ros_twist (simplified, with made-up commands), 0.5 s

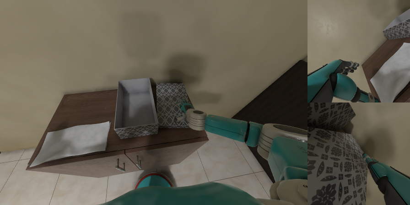R 378 -204 42, 25 -4 -97, 96 -13 26, 20, tips 37 68 49, 18 95 64, 3 102 67, -12 96 64, -26 80 58. L 208 434 153, 43 -21 -88, -90 0 -44, 63, tips 10 7 81, 14 -69 82, 2 -70 83, -8 -70 80, -18 -68 68. Head -9 52. Camera 106 -10 495, 61 -9 -78, -15 -99 0

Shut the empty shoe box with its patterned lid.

right_twist: {linear: {x: 0.018, y: 0.054, z: -0.061}, angular: {x: -0.01, y: -0.01, z: 0.27}}
right_gripper: {position: 0.019}
right_thumb: {thumb_x: 0.000, thumb_y: 0.000, thumb_z: 0.000}
right_index: {index_x: 0.000, index_y: 0.000, index_z: 0.000}
right_middle: {middle_x: 0.000, middle_y: 0.000, middle_z: 0.000}
right_ring: {ring_x: 0.000, ring_y: 0.000, ring_z: 0.000}
right_little: {little_x: 0.000, little_y: 0.000, little_z: 0.000}
left_twist: {linear: {x: 0.000, y: 0.001, z: 0.000}, angular: {x: 0.00, y: 0.00, z: 0.00}}
left_gripper: {position: 0.063}
left_thumb: {thumb_x: 0.000, thumb_y: 0.000, thumb_z: 0.000}
left_index: {index_x: 0.000, index_y: 0.000, index_z: 0.000}
left_middle: {middle_x: 0.000, middle_y: 0.000, middle_z: 0.000}
left_ring: {ring_x: 0.000, ring_y: 0.000, ring_z: 0.000}
left_little: {little_x: 0.000, little_y: 0.000, little_z: 0.000}
head: {pan: 0.00, tilt: 0.00}
